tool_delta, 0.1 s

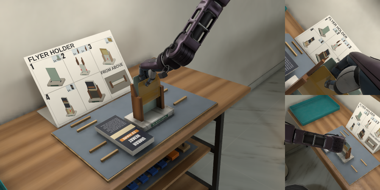R -23 453 894, -21 94 25, -76 -32 56, 0, tips 13 33 104, 17 45 105, 3 44 104, -10 42 102, -24 42 92. Base. Camera 634, -4 49 87, 100 8 0

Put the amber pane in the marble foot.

R501491530484498500500t501507498i500494498m500502501r500498499l500499500
